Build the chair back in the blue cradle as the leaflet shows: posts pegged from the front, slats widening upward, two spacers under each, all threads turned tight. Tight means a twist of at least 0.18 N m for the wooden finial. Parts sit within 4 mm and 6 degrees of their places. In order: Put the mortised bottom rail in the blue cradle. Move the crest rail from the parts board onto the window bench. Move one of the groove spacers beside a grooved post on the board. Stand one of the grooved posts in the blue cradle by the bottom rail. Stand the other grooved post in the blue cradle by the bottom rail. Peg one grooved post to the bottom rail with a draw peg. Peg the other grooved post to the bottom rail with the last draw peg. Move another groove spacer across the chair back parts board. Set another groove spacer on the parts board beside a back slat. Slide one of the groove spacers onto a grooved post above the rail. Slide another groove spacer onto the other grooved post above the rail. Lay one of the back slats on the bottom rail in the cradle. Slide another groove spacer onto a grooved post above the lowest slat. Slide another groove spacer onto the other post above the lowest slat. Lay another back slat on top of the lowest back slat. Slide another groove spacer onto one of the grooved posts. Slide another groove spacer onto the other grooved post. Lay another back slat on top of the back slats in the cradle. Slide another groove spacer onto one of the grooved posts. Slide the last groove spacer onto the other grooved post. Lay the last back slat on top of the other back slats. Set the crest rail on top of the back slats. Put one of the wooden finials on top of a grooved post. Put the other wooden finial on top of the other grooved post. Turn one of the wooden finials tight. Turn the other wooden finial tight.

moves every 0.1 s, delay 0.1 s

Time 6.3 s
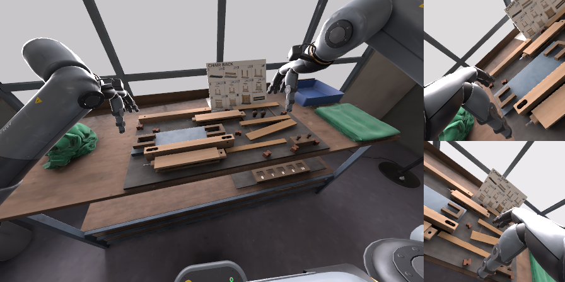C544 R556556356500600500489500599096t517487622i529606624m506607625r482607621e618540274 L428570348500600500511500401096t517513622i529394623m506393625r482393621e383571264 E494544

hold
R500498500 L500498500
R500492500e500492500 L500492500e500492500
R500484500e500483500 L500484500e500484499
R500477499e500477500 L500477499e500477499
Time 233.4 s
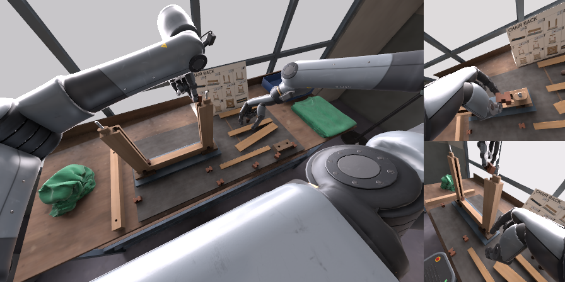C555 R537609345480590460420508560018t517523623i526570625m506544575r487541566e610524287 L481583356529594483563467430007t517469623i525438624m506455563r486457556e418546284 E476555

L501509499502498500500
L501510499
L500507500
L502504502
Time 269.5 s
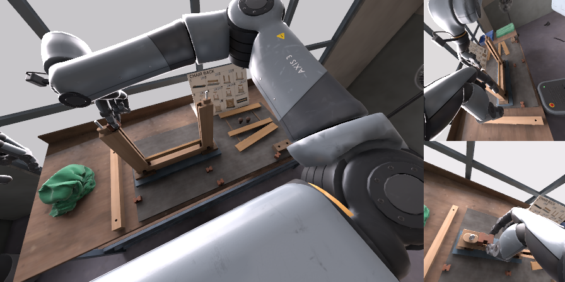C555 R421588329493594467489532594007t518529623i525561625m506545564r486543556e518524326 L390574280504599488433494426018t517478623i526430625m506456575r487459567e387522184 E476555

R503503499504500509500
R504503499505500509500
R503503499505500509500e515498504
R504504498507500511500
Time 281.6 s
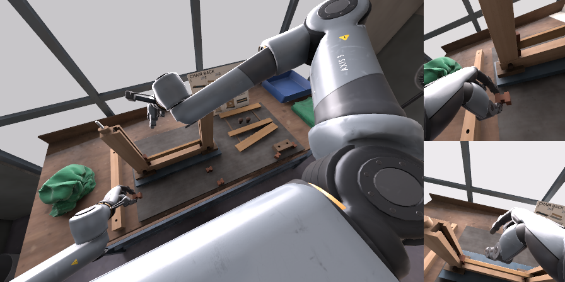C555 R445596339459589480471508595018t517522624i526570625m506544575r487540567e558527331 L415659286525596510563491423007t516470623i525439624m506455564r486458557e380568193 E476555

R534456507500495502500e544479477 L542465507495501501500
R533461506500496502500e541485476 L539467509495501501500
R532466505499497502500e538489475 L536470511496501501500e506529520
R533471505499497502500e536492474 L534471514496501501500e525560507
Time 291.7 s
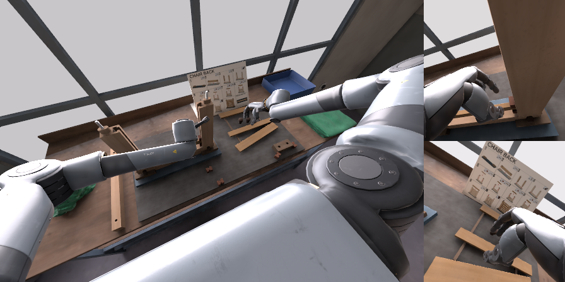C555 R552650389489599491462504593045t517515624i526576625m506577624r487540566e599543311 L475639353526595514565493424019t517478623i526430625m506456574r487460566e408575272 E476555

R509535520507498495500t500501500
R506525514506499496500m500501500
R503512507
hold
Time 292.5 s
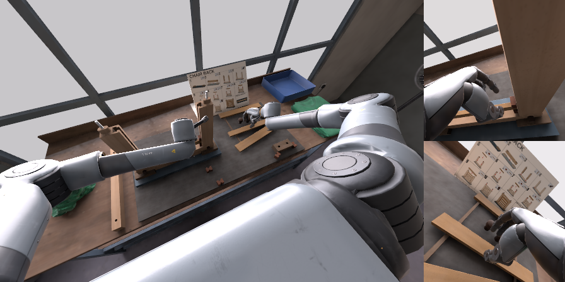C555 R556666399497600502460497592044t517517624i526577625m506577624r487540567e597563312 L475638353526596513564493424018t517478623i526430625m506456575r487459567e407575272 E476555

hold
R499500500
hold
hold
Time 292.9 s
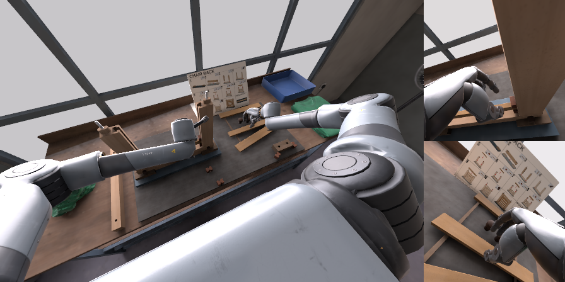C555 R556666399497600502460497592044t517517624i526577625m506577624r487540567e597563312 L475638353526596513564493424018t517478623i526430625m506456575r487459567e407575272 E476555

hold
R500504500
R500509500
R500514499500499499500
R500517499
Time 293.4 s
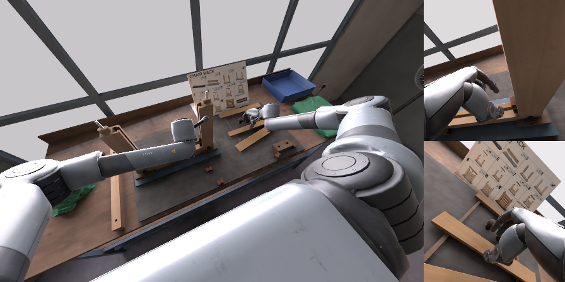C555 R556669399498600502460497592044t517517624i526577625m506577624r487540567e596565312 L475638353526596513564493424018t517478623i526430625m506456575r487459567e408575272 E476555

R499517500
R499515500
R500511500
R500507500
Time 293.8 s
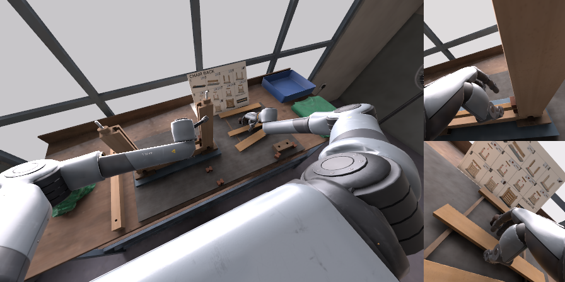C555 R556676398498600502459498591044t517517624i526577625m506577624r487540567e593571312 L475638353526596513564493424018t517478623i526430625m506456575r487459567e407575272 E476555

R500504500
hold
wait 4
R501499499
hold
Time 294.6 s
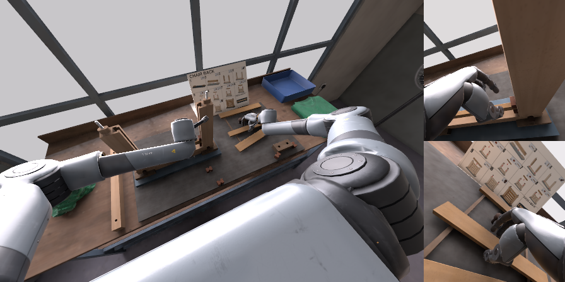C555 R556677399498600502460497591044t517517624i526577625m506577624r487540567e593573312 L475638353526596513564493424018t517478623i526430625m506456575r487459567e407575272 E476555

hold
hold
Rt500505500i500495500m500496500
hold
Rt500505500i500495500m500495500
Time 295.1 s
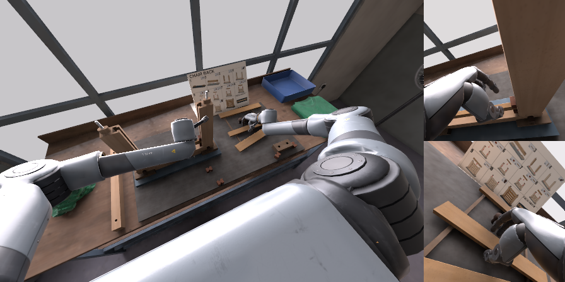C555 R556677398498600502460497591042t517517624i526576625m506577624r487540567e593573312 L475638353526596513564493424018t517478623i526430625m506456575r487459567e407575272 E476555

Rt500504500i500495500m500496500
Rt500501500i500495500m500496500
Rt500499500i500501500m500496500
Rt500502500i500499500m500501500
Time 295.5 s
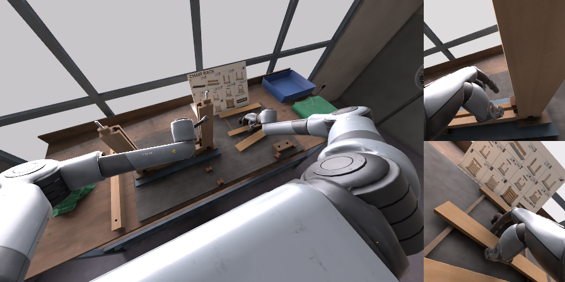C555 R556677399498600502460497591034t517520624i526570625m506571624r487540567e593573312 L475638353526596513564493424018t517478623i526430625m506456575r487459567e407575272 E476555

Rt501511498i500496499m500498499r500500499
Rt501519496i499491498m500494498r500500497
Rt502522494i499489497m500491497
Rm500491497r500500497
Ri499488497m500490497r500500497
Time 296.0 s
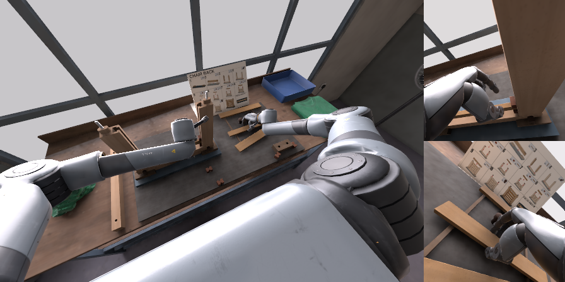C555 R556677398498600502460498591031t517523623i526570625m506571624r487540564e593573312 L475638353526596513564493424018t517478623i526430625m506456575r487459567e407575272 E476555

Rr500500497
Rr500500497
hold
Rr500500497
hold
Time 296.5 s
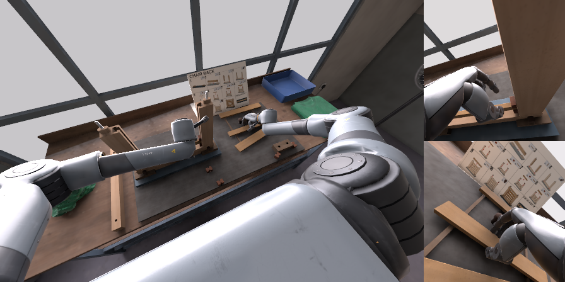C555 R556677398498600502460497591030t517523623i526570625m506570624r487540560e593573312 L475638353526596513564493424018t517478623i526430625m506456575r487459567e407575272 E476555

hold
Rr500501499
hold
hold
Rr500501499
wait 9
R500494499 L495493495500503500500
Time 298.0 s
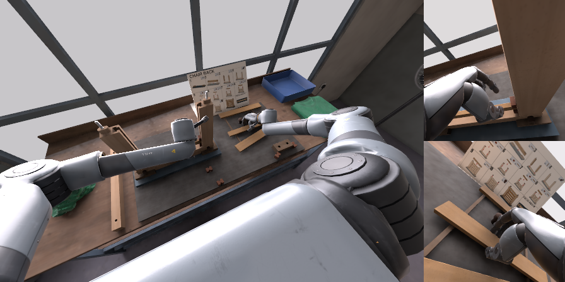C555 R556677398498600502460497591030t517523623i526570625m506570624r487542557e593573312 L475638353526596513564493424018t517478623i526430625m506456575r487459567e407575272 E476555

R500486500 L490485489500507500500
R499478500 L483475483500513500500e470479485
R499474499 L478469478500517500500e463472478
R499476499 L474465474500519500500e461468471
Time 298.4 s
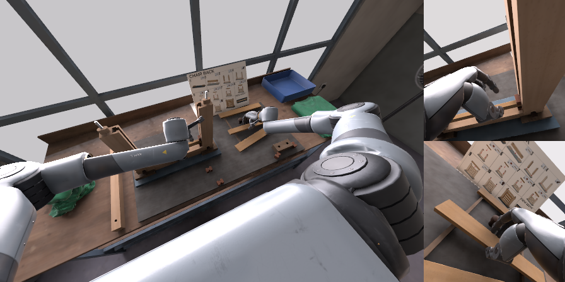C555 R556672398498600502460498591030t517523623i526570625m506570624r487542557e595569312 L471632349527596511556493418018t517478623i526430625m506456575r487459567e400571268 E476555

R500481498 L473465473500520500500
R496482496500497498500 L473466473499521500500
R492479492502494496500 L473467472499522499500
R487469487504490494500 L472468471499523499500
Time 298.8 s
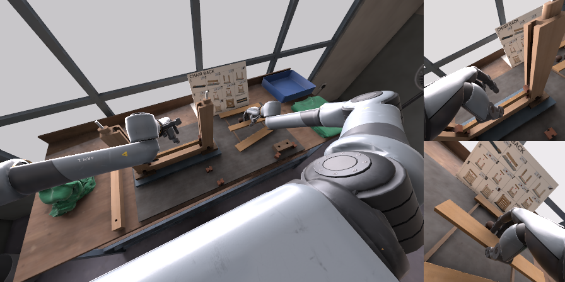C555 R556663398499600502458498591030t517523623i526570625m506570624r487542557e597560312 L460618338529596503530494405018t517478623i526430625m506456575r487459567e384557254 E476555

R484460482504487493500 L471468470499523500500
R482452482504486492500 L471469470500523500500
R483451481504486492500 L472471471499522499500
R484450482504486492500 L473473473499522499500
